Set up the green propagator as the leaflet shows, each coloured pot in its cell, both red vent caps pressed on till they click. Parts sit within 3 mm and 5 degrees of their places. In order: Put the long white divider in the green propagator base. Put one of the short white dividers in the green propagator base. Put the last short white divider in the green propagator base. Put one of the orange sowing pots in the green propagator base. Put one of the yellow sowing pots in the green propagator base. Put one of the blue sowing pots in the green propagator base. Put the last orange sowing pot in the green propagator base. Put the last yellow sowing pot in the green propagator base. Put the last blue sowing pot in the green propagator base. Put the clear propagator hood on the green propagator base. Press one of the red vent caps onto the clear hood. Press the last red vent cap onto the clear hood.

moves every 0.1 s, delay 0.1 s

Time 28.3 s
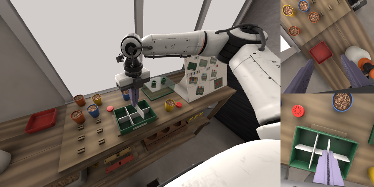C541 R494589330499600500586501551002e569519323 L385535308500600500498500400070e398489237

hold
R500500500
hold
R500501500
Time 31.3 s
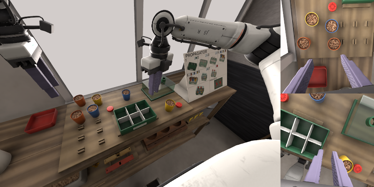C541 R518575338499600501574500568022e590519317 L416562324500600501558500418070e403496250

R550500514500480499540e532511482 L498534534511477492500
R550500514500480499500 L486532536513478490500
R548501514500481500500 L479530535514480489500
R541504512500484499500 L480526529512484491500
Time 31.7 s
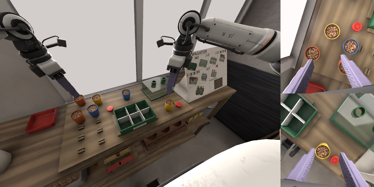C541 R541575344499600501550500587062e605524308 L417577339509598516582502443070e400504254

R531506509500488499500 L484521521509488494500
R517505505500493499500 L490512511506494498500
L496504503
L499499500501500500500
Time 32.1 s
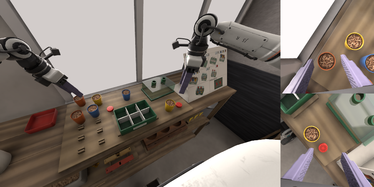C541 R554577348499600500533500594070e612528303 L411587348514594531591500459070e395511253

R500500500
L500502500
L499512501
L499522502
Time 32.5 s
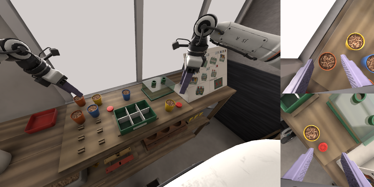C541 R554577348500600500533500595070e612528303 L411587348514594531591500459070e395511253

L499524502
L500521501e496514502
L500512500e496511501
hold
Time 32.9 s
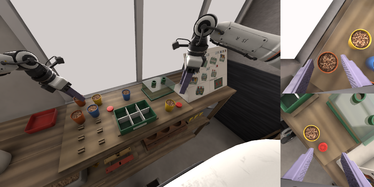C541 R554577348500600500533500594070e612528303 L411596348514594531591500459070e394516254

hold
hold
L500500500500500500460
L500500500500500500460
L500500500500500500460
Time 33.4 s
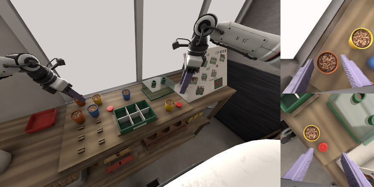C541 R554577348500600500533500594070e612528303 L411597348514594531591500459070e393517254

L500500500500500500460
L500500500500500500490
L500500500500500500490
L500500500500500500490
Le496508499
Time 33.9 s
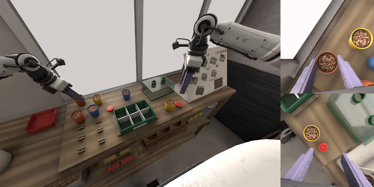C541 R554577348500600500533500594070e612528303 L411597348514594531591500459050e393517254

Le492515497
Le492517498
Le493518498
Le494519499
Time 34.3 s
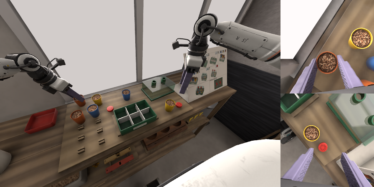C541 R554577348500600500533500594070e612528303 L411597348514594531591500459050e391522254

Le495519500
Le496519500
L500493500e497515499
L500479500e499503499
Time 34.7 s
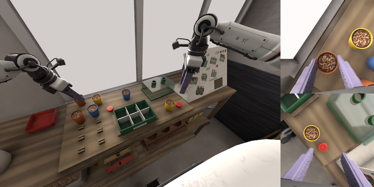C541 R554577348500600500533500594070e612528303 L411597348514594531591500459050e389530253

L505465500
L514458499500499500500
L528464497
L542480495500499500500
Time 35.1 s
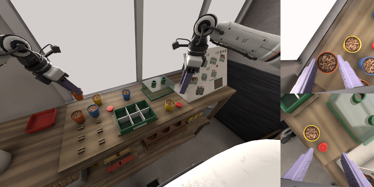C541 R554577348500600500533500594070e612528303 L415582348514594532592500460050e389527253

L550493494500499500500
L553499494500499500500
L554500494
L553500494500499499500
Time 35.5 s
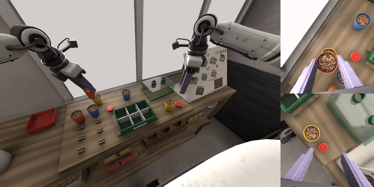C541 R554577348500600500533500594070e612528303 L437579345513594532592501461050e393523256

L553500493500498499500
L553500493e523490515
L553500494500499500500
L553500494
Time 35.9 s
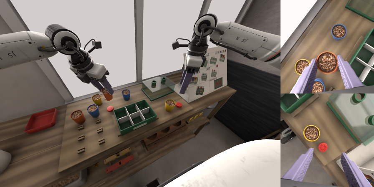C541 R554577348500600500533500594070e612528303 L460578343512594532593500463050e402519263

L553499494500499500500
L553499494500498499500
L553500494500498499500
L553500494
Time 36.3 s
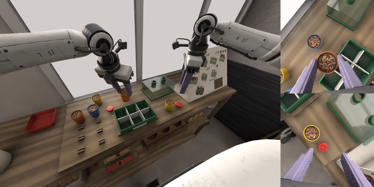C541 R554577348500600500533500594070e612528303 L483578340512594532594500466050e416516270

L547504494500499500500
L536511495
L522513497
L509508500
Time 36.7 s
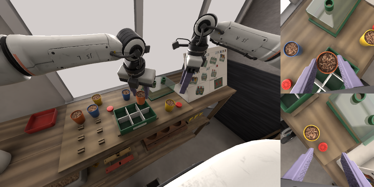C541 R554577348500600500533500594070e612528303 L502582338511594532594500467050e431516274

hold
hold
hold
L500510499
L500521499
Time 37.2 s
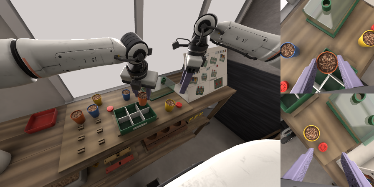C541 R554577348500600500533500594070e612528303 L503583338511594532594500467050e432517275

L500526500
L500523500
L500518499
L500512500501500500520
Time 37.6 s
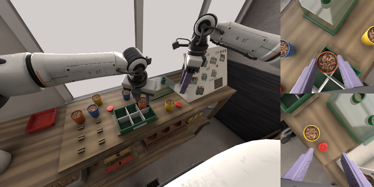C541 R554577348500600500533500594070e612528303 L503593337511594532594500467050e432522276

hold
hold
hold
hold
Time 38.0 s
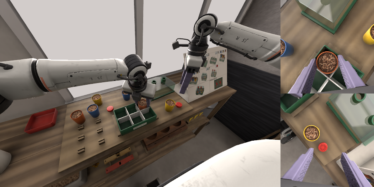C541 R554577348500600500533500594070e612528303 L503596337511594533594500467065e432523276

hold
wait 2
L497485497
L492470495499500500500
L476471499497500501500
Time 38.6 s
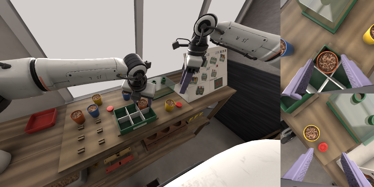C541 R554577348500600500533500594070e612528303 L503593337511594533594500467070e431522276

L460481504496500502500
L449491509496500501500
L446498511495500501500
L446501511495500502500
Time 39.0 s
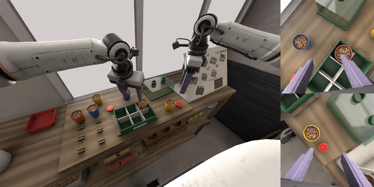C541 R554577348500600500533500594070e612528303 L487584338510595529594500467070e421518272

L447501511495500502500
L446501511495499502500
L445500512496499502500
L446500512496500502500
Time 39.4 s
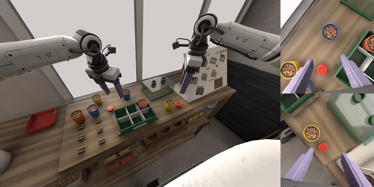C541 R554577348500600500533500594070e612528303 L463584343508597521594499467070e412521269

L447501511495500502500
L455505509496500502500
L466507507497500502500
L481505504
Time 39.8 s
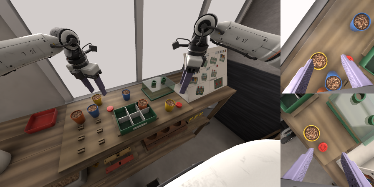C541 R554577348500600500533500594070e612528303 L441585348506599515594499467070e409524268

hold
hold
hold
L500511501
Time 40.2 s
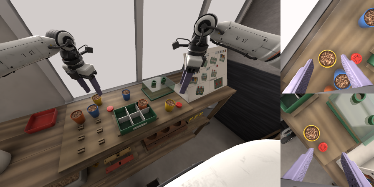C541 R554577348500600500533500594070e612528303 L436586349505599513594500467070e410525269

L500522501
L500525500
L500521500
L500512500
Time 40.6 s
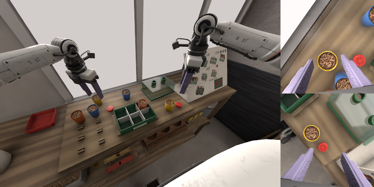C541 R554577348500600500533500594070e612528303 L436594349505599513594500467070e409528269

L500504500
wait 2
L500500500500500500460
L500500500500500500460
L500500500500500500460
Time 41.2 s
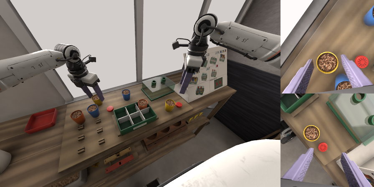C541 R554577348500600500533500594070e612528303 L436597349505599513594500467070e409530269

hold
L500500500500500500460
L500500500500500500490
L500491500500500500490
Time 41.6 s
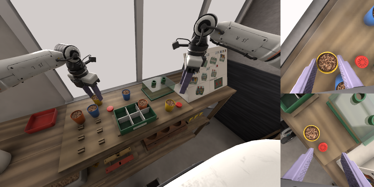C541 R554577348500600500533500594070e612528303 L436597349505599513594500467050e409530269

L500476500500500500490
L505463499
L512456496
L525462491
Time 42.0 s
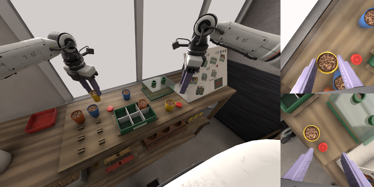C541 R554577348500600500533500594070e612528303 L437585349505599514595500467050e409525269

L540479486e510482501
L548493484
L551498483
L551500482
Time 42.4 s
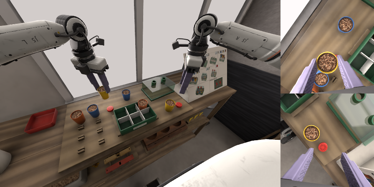C541 R554577348500600500533500594070e612528303 L455577343504599514595501467050e413518269

L551500482
L551500482
L551500482
L544506485
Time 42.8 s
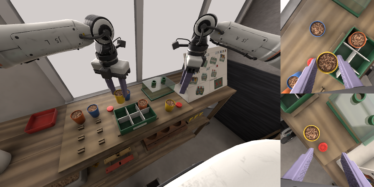C541 R554577348500600500533500594070e612528303 L477577335504599513595500467050e421515271

L532516489
L517517494
L506509498
hold
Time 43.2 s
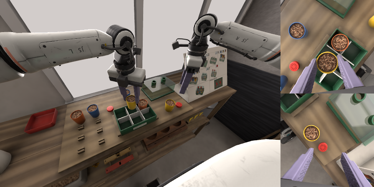C541 R554577348500600500533500594070e612528303 L489583331504599513595500467050e428516274

hold
hold
L500510500
L499521501
L499525501
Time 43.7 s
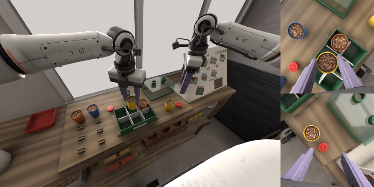C541 R554577348500600500533500594070e612528303 L489584331505599513595500467050e428517274

L499523500
L500518499
L500512500500500500520
hold
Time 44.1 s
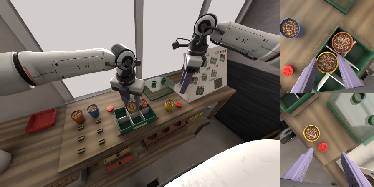C541 R554577348500600500533500594070e612528303 L489594331505599513594500467050e427522275

L500501500
hold
L500500500
hold
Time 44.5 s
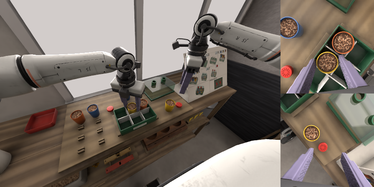C541 R554577348500600500533500594070e612528303 L489596331505599513595500467069e427523275

hold
hold
L499486499
L495472497
L479472497499500501500
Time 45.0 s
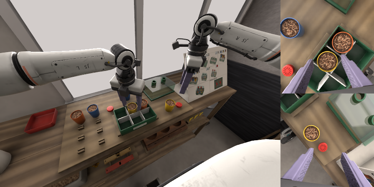C541 R554577348500600500533500594070e612528303 L489592331505599513595500467070e427522275

L462481497497500501500
L452490498496500501500
L450497498496500502500
L449501499495500502500
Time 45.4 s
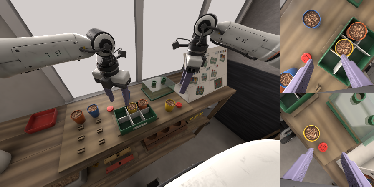C541 R554577348500600500533500594070e612528303 L472584329503599510595500467070e418518271

L448501499495500502500
L448500499496500501500
L450501498496500501500
L458504498497500502500
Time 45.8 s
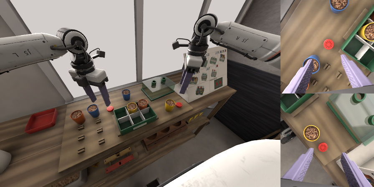C541 R554577348500600500533500594070e612528303 L449584329502600503594500467070e407519266

L469507500498500502500
L483505500498500501500
hold
L500500500
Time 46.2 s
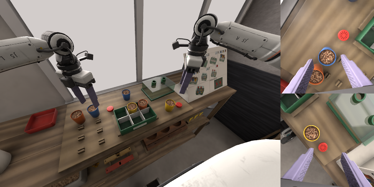C541 R554577348500600500533500594070e612528303 L438587329500600500594500467070e402521263

hold
L500502500
L500511500
L500521500e499506501
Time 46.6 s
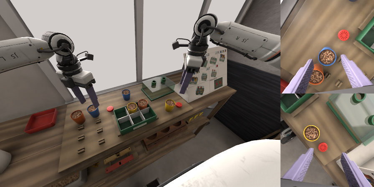C541 R554577348500600500533500594070e612528303 L438587329500600500594500467070e402521263

L500524500
L501520500
L501512500
L500504500
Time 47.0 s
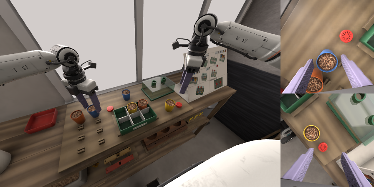C541 R554577348500600500533500594070e612528303 L438596329500600500594500467070e401524263

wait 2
L500500500500500500460
L500500500500500500460
L500500500500500500460
L500500500500500500460
